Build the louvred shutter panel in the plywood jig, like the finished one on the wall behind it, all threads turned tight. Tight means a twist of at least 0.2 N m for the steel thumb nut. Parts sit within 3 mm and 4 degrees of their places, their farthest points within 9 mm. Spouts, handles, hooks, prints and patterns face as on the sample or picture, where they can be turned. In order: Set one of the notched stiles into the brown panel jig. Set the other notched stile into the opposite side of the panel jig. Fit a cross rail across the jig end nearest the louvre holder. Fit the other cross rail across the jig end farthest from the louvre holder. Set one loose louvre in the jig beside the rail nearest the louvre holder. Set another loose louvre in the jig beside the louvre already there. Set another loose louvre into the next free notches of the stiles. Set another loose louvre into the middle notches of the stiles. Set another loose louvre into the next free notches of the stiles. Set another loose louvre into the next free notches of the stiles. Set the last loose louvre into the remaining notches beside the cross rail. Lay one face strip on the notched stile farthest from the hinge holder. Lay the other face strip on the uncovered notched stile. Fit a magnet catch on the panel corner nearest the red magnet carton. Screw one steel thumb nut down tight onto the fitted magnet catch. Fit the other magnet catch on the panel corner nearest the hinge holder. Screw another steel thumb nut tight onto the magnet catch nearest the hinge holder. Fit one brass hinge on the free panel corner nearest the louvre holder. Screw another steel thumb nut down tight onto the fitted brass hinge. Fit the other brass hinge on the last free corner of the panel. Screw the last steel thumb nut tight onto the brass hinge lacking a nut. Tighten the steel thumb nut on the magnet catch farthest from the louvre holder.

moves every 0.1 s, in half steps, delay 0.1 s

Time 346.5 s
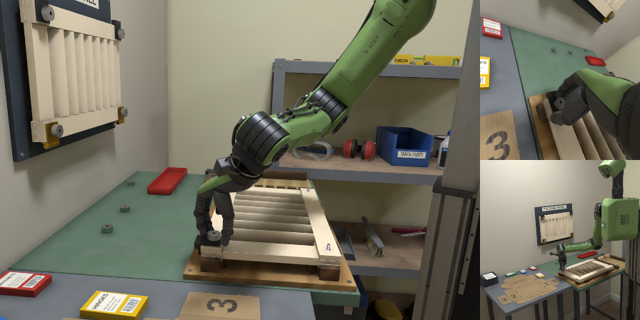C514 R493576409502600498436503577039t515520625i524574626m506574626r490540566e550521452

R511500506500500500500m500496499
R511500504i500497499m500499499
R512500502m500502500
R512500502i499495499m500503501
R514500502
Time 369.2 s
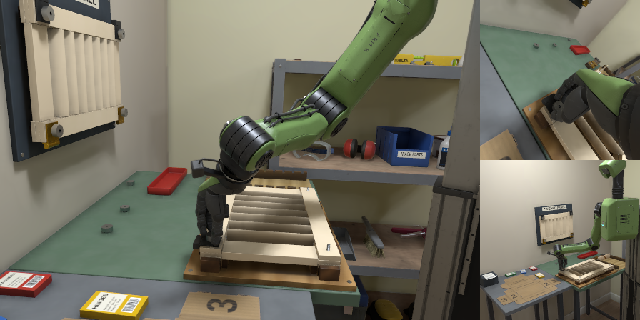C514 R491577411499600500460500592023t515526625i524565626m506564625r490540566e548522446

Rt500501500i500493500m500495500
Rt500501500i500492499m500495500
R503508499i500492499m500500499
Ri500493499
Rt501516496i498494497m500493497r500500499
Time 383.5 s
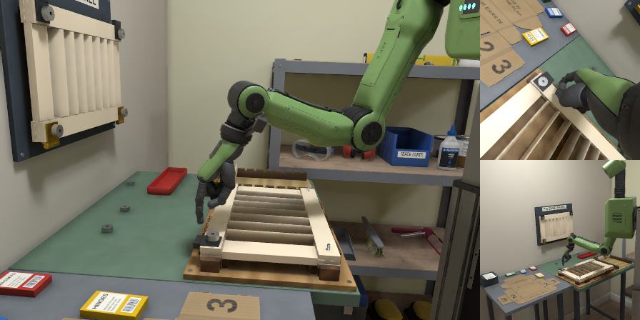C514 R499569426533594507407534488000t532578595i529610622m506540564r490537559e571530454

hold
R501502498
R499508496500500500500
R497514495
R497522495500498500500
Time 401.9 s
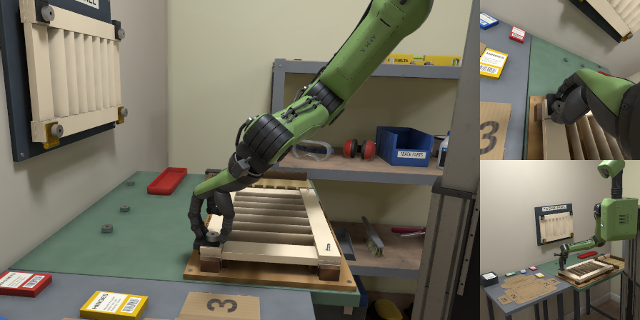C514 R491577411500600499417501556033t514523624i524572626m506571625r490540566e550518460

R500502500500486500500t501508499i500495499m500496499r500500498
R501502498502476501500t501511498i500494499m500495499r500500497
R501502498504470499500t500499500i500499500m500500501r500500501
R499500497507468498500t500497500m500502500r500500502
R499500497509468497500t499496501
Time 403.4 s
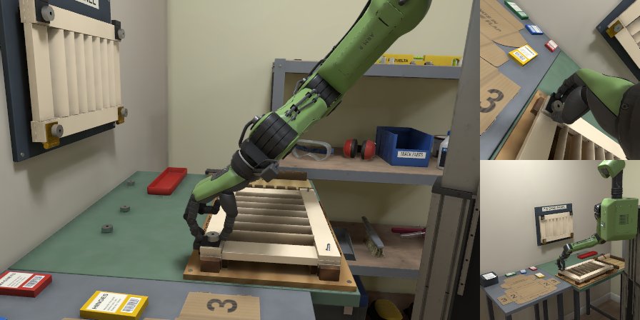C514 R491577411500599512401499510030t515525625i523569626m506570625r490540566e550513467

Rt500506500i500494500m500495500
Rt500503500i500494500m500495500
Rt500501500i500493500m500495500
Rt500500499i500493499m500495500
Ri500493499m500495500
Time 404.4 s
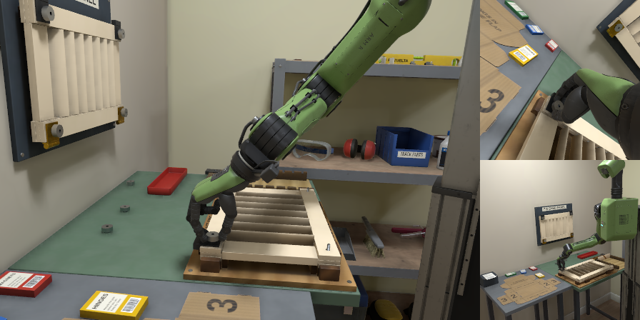C514 R491577411500599512401499510017t515529624i524560625m506561625r490540564e550513467

Ri497483493r500500497
Rr500500497
R500504500498502499500r500500497
R500504500496508499500
R499504502494516500500r500501497
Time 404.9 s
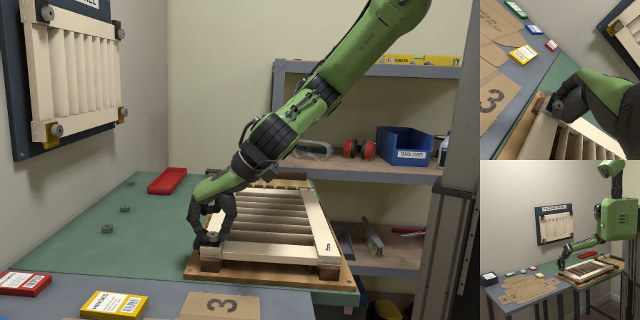C514 R491577411500599511401499512016t515529624i524559625m507561625r490540559e550513467

R499504502491526501500
R499504504489534501500
R499506504489536501500t506535485m498482491r500501499
R499506504489536501500
R499504504491538501500
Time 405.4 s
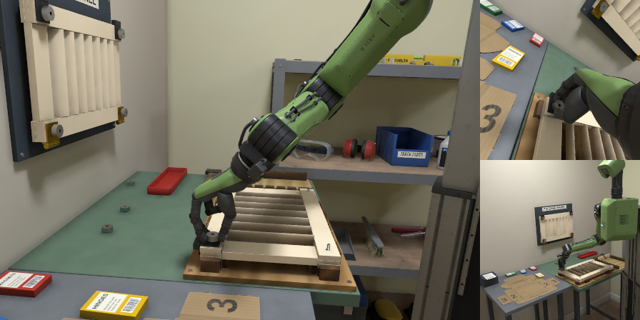C514 R491578411500600502407500537014t511530624i525559625m504560625r490542557e551515465

R499504504494538500500t509534485i496483493r500501499
R499504504499538497500
R497504501501538496500
R497504501503540497500
R497504501503538497500
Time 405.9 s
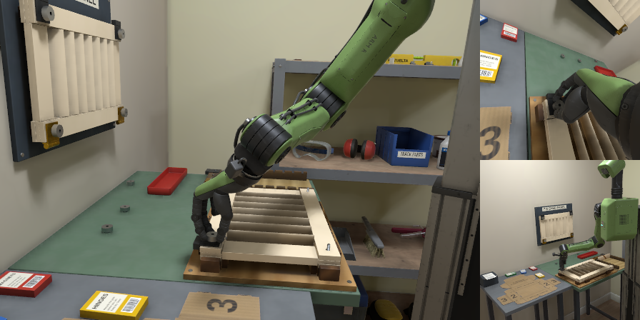C514 R491578411501600499425502566013t511531624i526558625m503559624r490543556e550519458

R497504501503530497500t511534484i494483492
R499504502503522497500
R499504502503514499500
hold
hold
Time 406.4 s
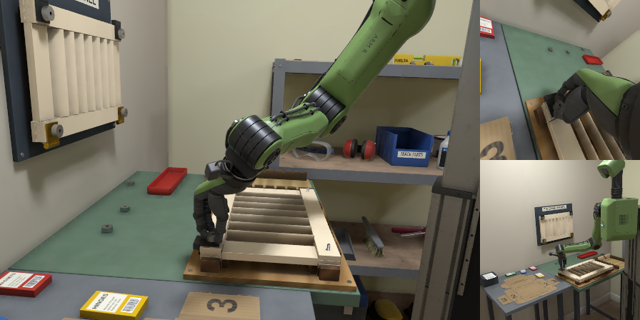C514 R491578411502600500440501580014t512530624i522560625m503559624r490543556e549521451

R501504503500514500500
R501504503502526501500
R500504500502530501500
R502504501501528503500
R502504501499518502500
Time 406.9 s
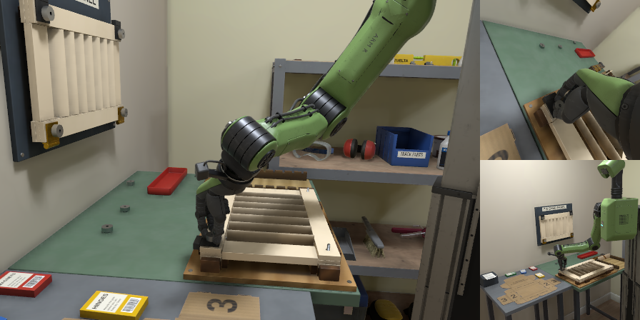C514 R491578411501600500454500589014t513530624i522560625m502559624r490543556e548522447

R502504501499508502500
R501504503500504500500t508534485m503485492
hold
R500500500500500500500
hold
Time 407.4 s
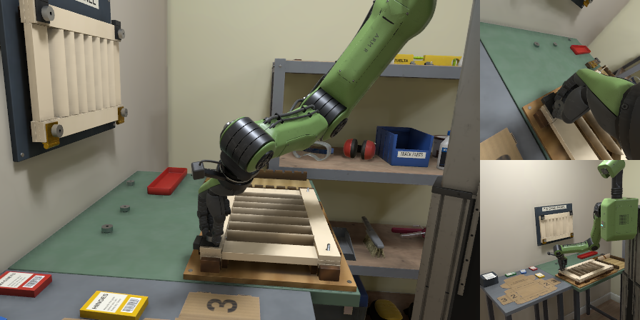C514 R491578411500600500459500591015t515530624i523561625m506560624r490543556e548522446

Rt506534485m499485493
hold
R500500500500500500500
hold
hold
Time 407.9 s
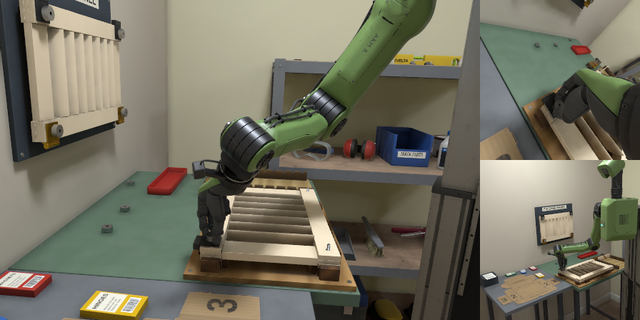C514 R491578411500600500458500591015t514530624i522561625m504559625r490543556e548522446

hold
Rt506533486m501485492
Rt503516495i499490497m501493497
Rt500499500i500501500m500500501
Rt500499500i500502500m500502500
Rt500498500i499503500m500503500
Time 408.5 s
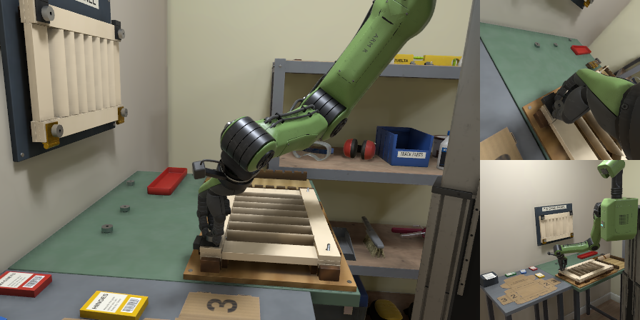C514 R491578411500600500458500591018t514528624i523562625m504560625r490543556e548522446

Rt500497500i499503500m500504500
Rt500495500i500506500m500507500r500499503
Rt501496500i501507500m501506500r500498506
Rt501498500i502507500m502504500r500498508
Rt501500500i502506500m502502500
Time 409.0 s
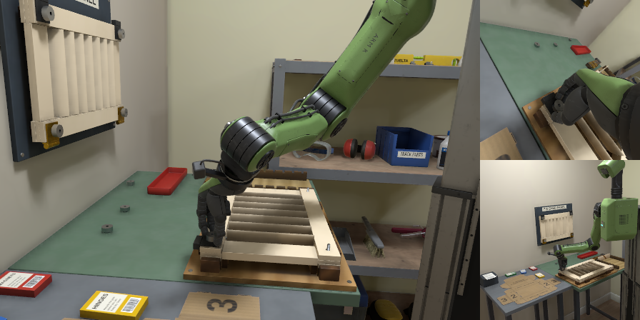C514 R491578411500600500459500591030t514523624i523568625m504568625r490541560e548522446

Rt500501500r500499504
hold
hold
Ri501502501r500500501
hold
hold
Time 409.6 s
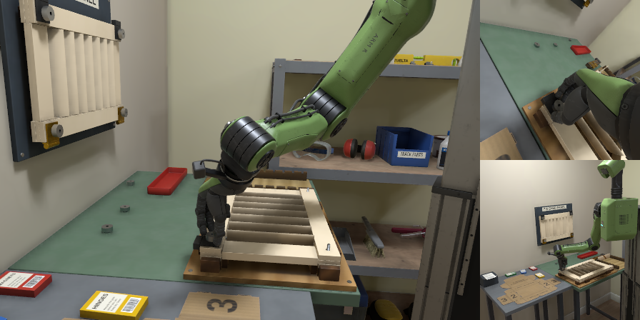C514 R491577411500600500459500591032t515524624i524572625m506569625r490540566e548522446

Ri500501500
R498502499500498500500i500500501
R498502499501494498500
R499500497501484498500i500500501
R499502497499472496500i500499500
R498502499499464497500
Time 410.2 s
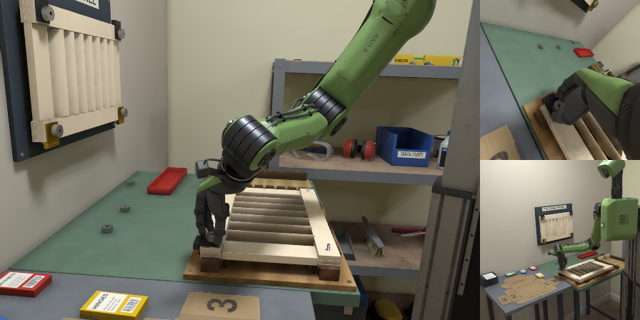C514 R491577411501600500451500587032t515524624i524572626m506569625r490540566e548522447

R500502500498462499500
R500502500497462501500i499499499
R501502498497464503500
R501502498497464501500
R503502499499462502500i500499500
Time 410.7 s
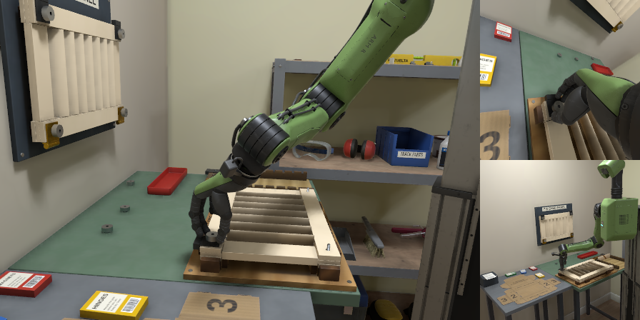C514 R491577411500600499424501565031t515524624i523570625m506569625r490540566e550519457

R501500498502462501500
R501500498504464499500
R501500496507466498500
R501502496509466499500
R501502496509468499500
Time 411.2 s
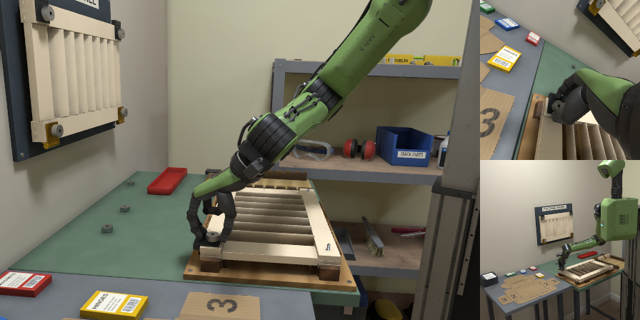C514 R491577411501600503407500536030t515524624i523569625m506569625r490540566e551516464

R501502498507476498500
R500502500504486499500i501500500
hold
R501502498
hold
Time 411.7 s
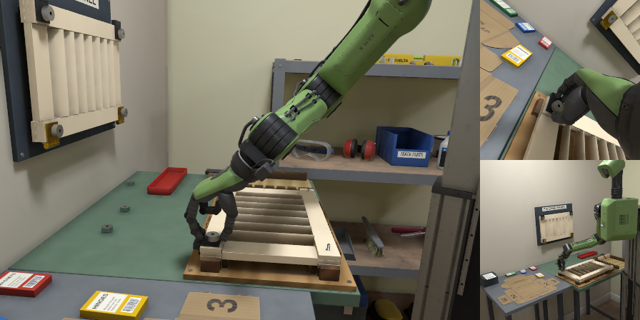C514 R491577411501600508402499521030t515524624i524569625m506569625r490540566e550514467

hold
Rt500504500i500496500m500496500
hold
Rt500504500i500496500m500496500
Rt500499500i500495500m500496500
Rm500496500
Ri500495500m500496500
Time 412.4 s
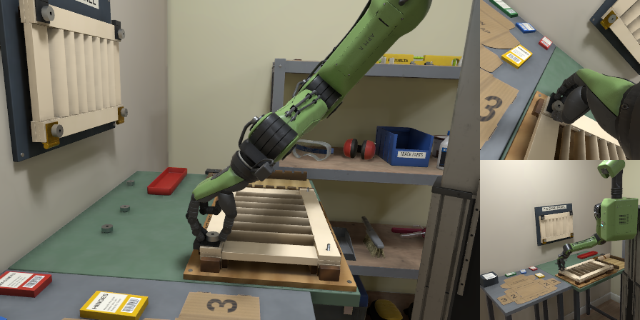C514 R491577411501600508402499521023t515527624i524565625m506564625r490540566e550514466

Ri500495500m500501500
R500502500i500495500m500501500
Ri499495500
Rt501509498i499496498m500495498
Rt502523494i498490496m500489496r500500497
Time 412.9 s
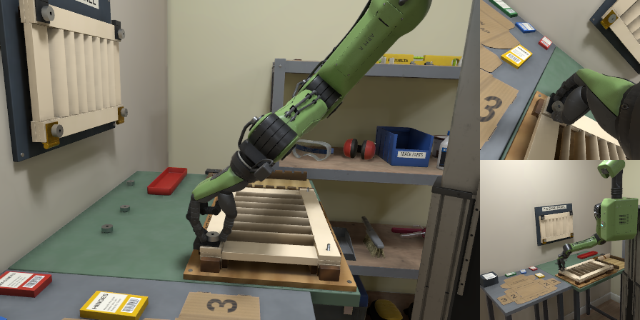C514 R491577411500600508402499521021t515525624i524560626m506564625r490540566e550514466

Rt504534487i497484493m499484493
Rt503525491i497488495m499489495r500500497
Rt503526490i497487495m499487494r500500497
R499500502500504500500t502524491i497488495m500488495
R501502503496512501500t503528489i498486494m500486494r500500497
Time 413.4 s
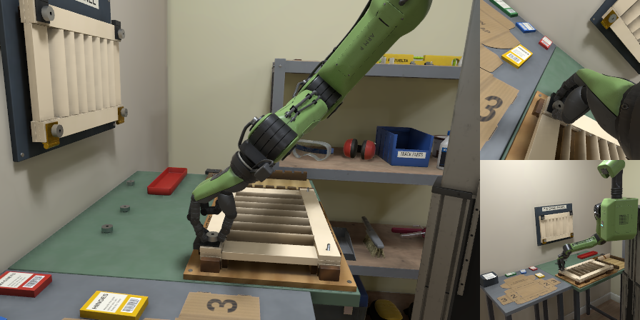C514 R491578410501600508402499521016t515529624i523559625m505561625r490540562e550514466

R501502503493520502500t503531487i497484493m500485493r500501497
R501502503491526501500t504532486m499484492
R501504503491530501500r500501498
R501504504493532502500t506532486r500501498
R501504504494532500500
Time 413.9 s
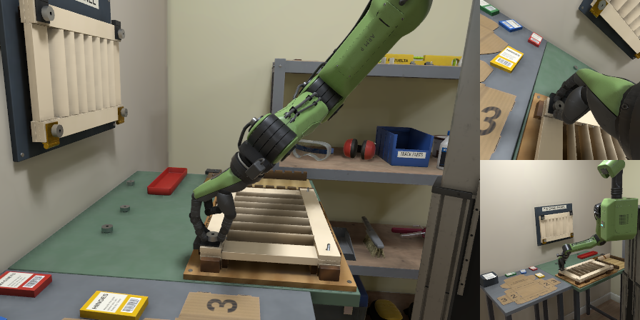C514 R491578410500600501408500539015t512530623i524558625m504561624r490541558e551516464

R499504504496532499500
R499502504499534497500t509531487i497484493r500501499
R501502503501534496500
R501502503503534497500t512531487m502483492
R501502503503534497500
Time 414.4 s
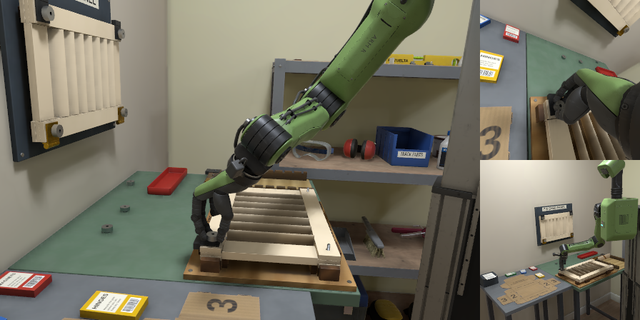C514 R491578411500600498424501564013t508531623i524557624m504561624r490543556e550519458

R501502503503530497500
R502502501503522497500
R502502501503514499500t514532486
hold
Rt516532486m497481491
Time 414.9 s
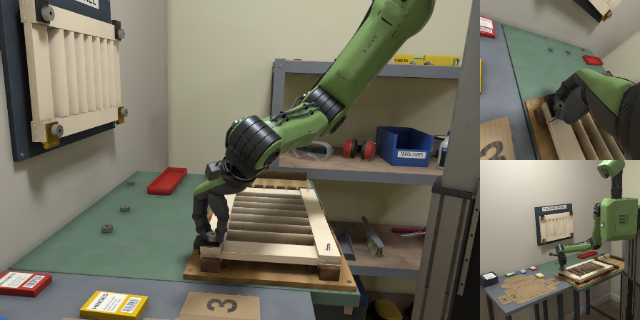C514 R491578411502600500440501580014t508530623i525557624m508562625r490543556e549521451

hold
hold
R502502501500508500500t516532485m499482491
R502502501500520500500
R502502501501528503500
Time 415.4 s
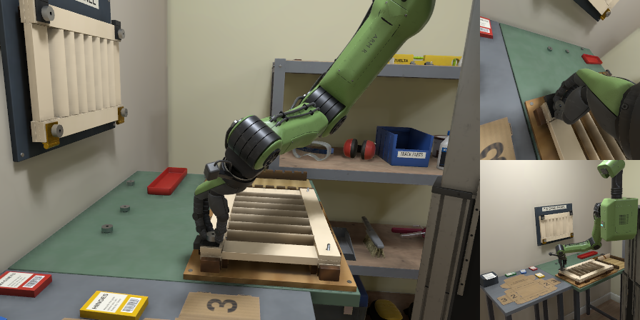C514 R491578411502600500442501581014t511530623i525557624m505561625r490543556e549521450

R502502501501530504500
R502502501499524504500
hold
hold
Rt514531487m501484492
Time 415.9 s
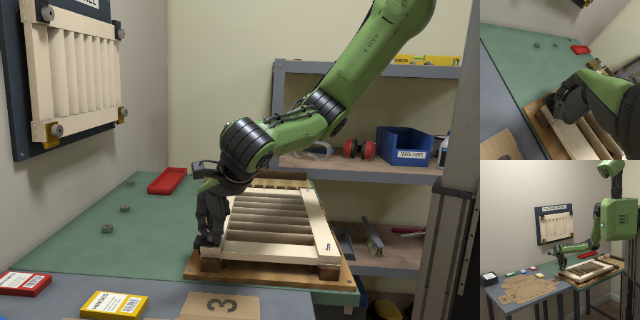C514 R491578411499600500459500591014t512530623i525558624m504561625r490543556e548522446

Rt507516496i498492498m501492497
Rt499500500i500501500m499500500
Rt500499500i500502500m499501500
Rt500498500i500503500m499503500
Rt501497500i500504500m500504500
Rt502495500i500509500m501506500r500499503
Rt503495500i500510500m501507500r500499505
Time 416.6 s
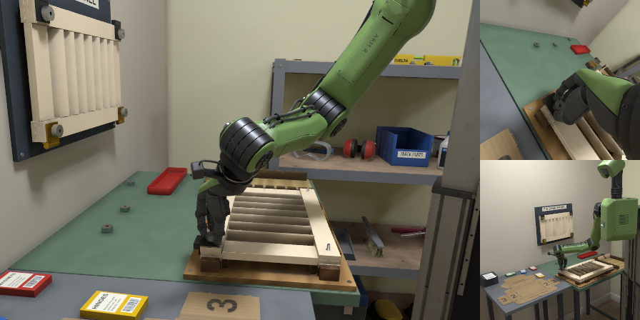C514 R491578411499600500460500591020t512527623i525560624m504564625r490543556e548522446

R500502500t503497501i499511501m502507501r500499505
Rt502500501i499510502m502506501r500499506
Ri498509502m502504501r500499505
Rt500502500m501499500r500499504
Rt500501500m500497500
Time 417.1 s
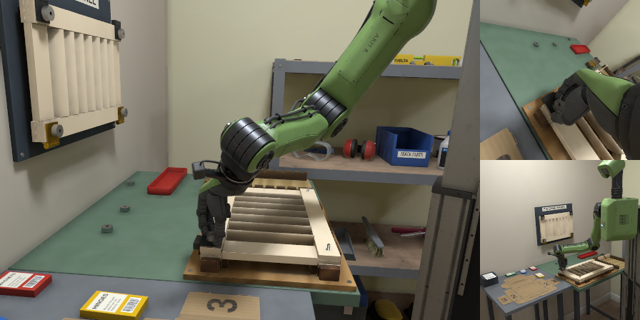C514 R492578411500600500460500592032t515523624i523568625m506573625r490541564e548522446

hold
Ri501507501
R498502499501496498500m500498500
R498498499501492498500
R496498499499482497500i502506502m500498500
R496498499499472497500
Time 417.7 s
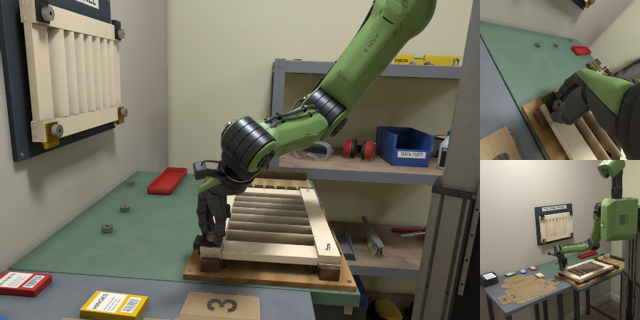C514 R492577411501600500456500590031t515524624i522571625m507570626r490540566e548522446

R494500498499466497500
R492502498498464499500
R493502496497462503500i503504501
R499504497497464503500i502501500
R501504498497464503500i502499500
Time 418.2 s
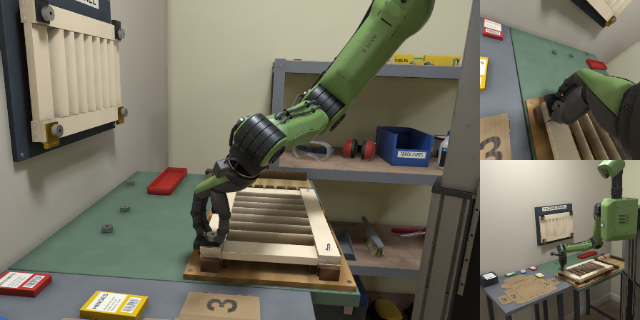C514 R491577411501600499431501572032t515524624i524574627m507569626r490540566e549520454

R501502498499462502500i501498499
R499502496500462500500i500497499
R499502496503464499500i499497499
R501502496504470499500i499498500
R501502498504476499500i499498500
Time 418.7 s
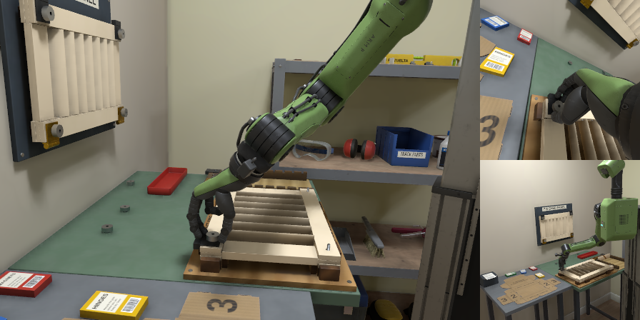C514 R491577411500600501411500546031t515524624i525571626m507569626r490540566e550516463

R501500498503486499500i499498500
hold
hold
Rt500501500i500498500m500499500
R502502501500500500500t500505500i500494500m500494500
R501502503
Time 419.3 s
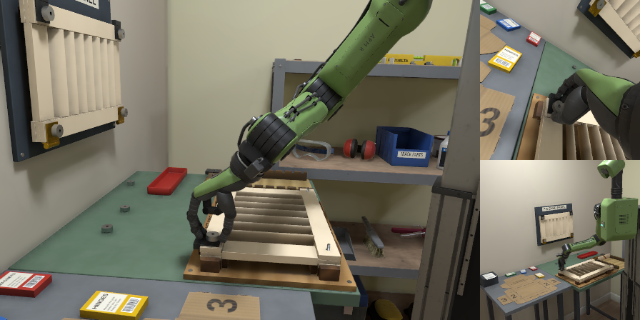C514 R491577411501600502407500538030t515524624i523569626m507569626r490540566e551515464

Rt500505500i500494500m500494500
Rt500499500i500494500m500494500
Ri500494500m500497500
Rt500507498i500496498m500497498
Rt502523493i498491496m499491495r500500498
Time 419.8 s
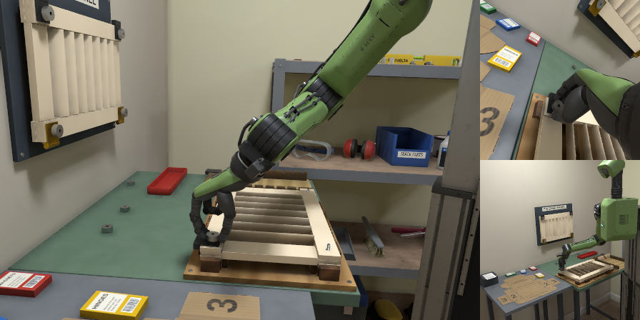C514 R491577411500600503407499538021t515526625i524561626m507561626r490540566e551515465

Rt504535487i497485494m499486493r500500497
Rt505537484i497483493m499484492
Ri497482493r500500497
Rm499483492r500500497
hold
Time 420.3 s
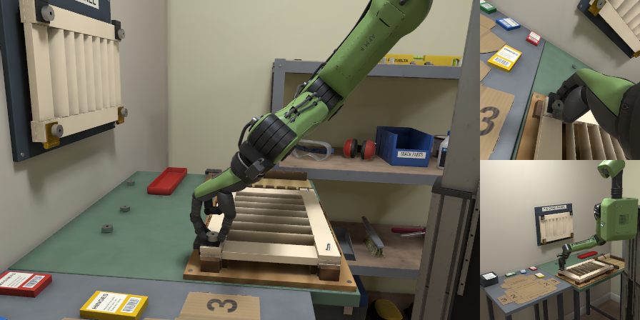C514 R491578411501600503407500538016t514530624i524561625m507560625r490540563e551515465

Rr500500497
hold
R498500499497506501500
R498502499496516501500r500501498
R500502500496526501500
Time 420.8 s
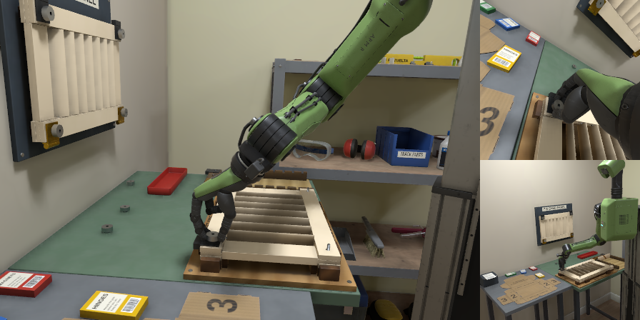C514 R491578411500600502408500539016t514529624i523561625m508560625r490540559e551515465

R499502502496532501500
R499504502496536499500t508535484r500501499
R500504500499538497500
R500504500501538496500t512536484m497482491r500501499
R499504502503538497500
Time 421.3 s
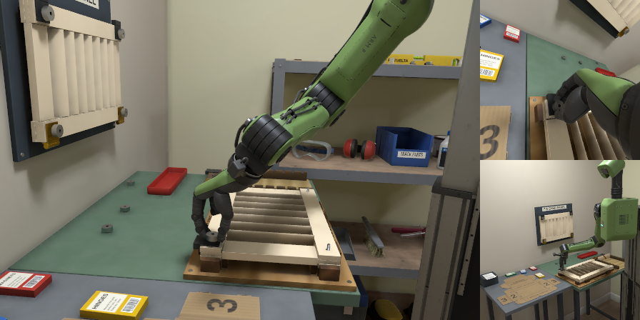C514 R491578411500600498423501564016t509530624i523559625m508561625r490542556e550519458

R501504503503532497500t515536484i498485494r500501499
R503504503503522497500
R505504504501512498500i498488495
hold
hold
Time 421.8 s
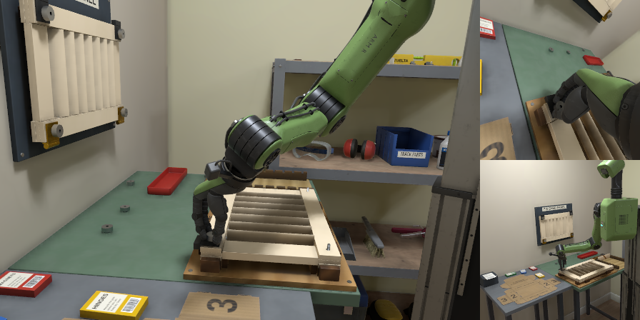C514 R491578411502600500440501580014t514529624i524556624m506562625r490543555e549521451

R505504504503514499500
R505504504502526501500
R505504504501532503500
R505504504499530504500
R503504503499518504500
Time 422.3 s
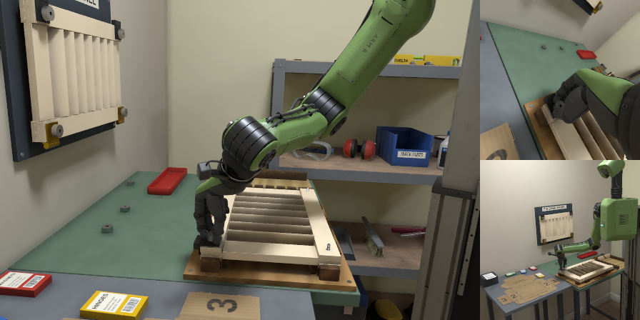C514 R491578411501600500452500588014t513530624i525556624m505562625r490543555e548522447

R503504503500508500500
hold
Rt512536484m500480491
R500500500500500500500
hold
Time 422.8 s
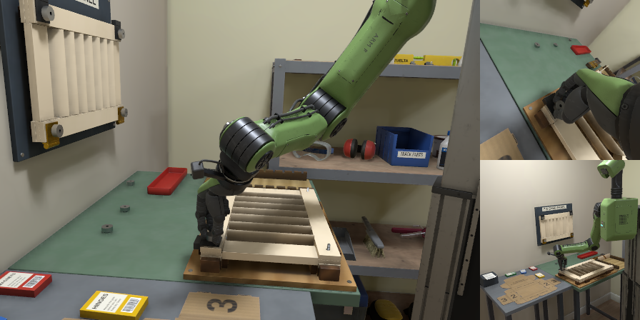C514 R491578411499600500459500591014t512530624i525556624m504562625r490543555e548522446

hold
R501500503t513535483i496487494m502481490
Rt512531487i496489495m502483492
Rt505513496i498495498m502493497
Rt500499500i501500500m501501500
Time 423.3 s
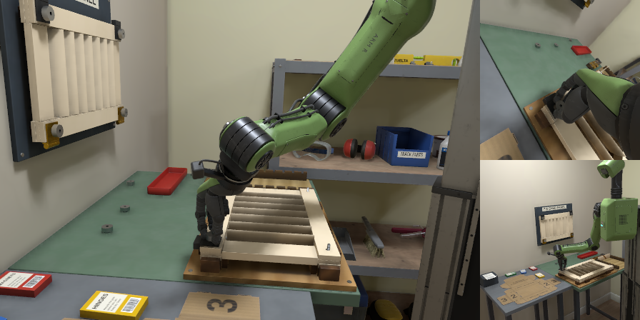C514 R491578411499600500458500591014t512530624i524557625m502561625r490543555e548522446

Rt500498500i501501500m500502500
Rt500498500i500503500m499503500
Rt501498500i500504500m499504500
Rt502493500i500512500m501509500r500498504
Rt503494500i499514500m502508500r500499505
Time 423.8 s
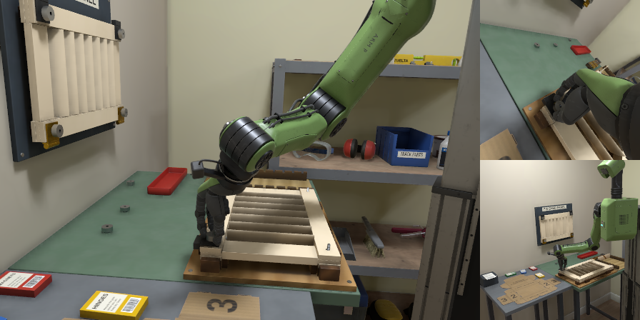C514 R491578411499600500459500591022t512526624i525561625m502565625r490543555e548522446

Rt502497500i500513500m503505500r500499505
Ri498509500r500499506
Rt501501500m502500500r500499505
Ri498503501r500499504
Ri500497501
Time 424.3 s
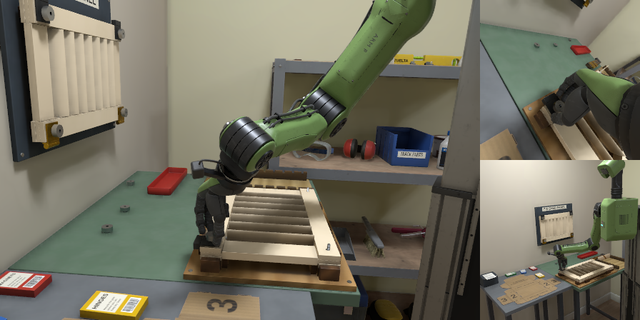C514 R491578411499600500459500591038t514522624i523577625m506572625r490541564e548522446

Ri501495500
Ri501495500r500500501
Ri501496500
R503488499498500506500
R504472499497502510500i500495500
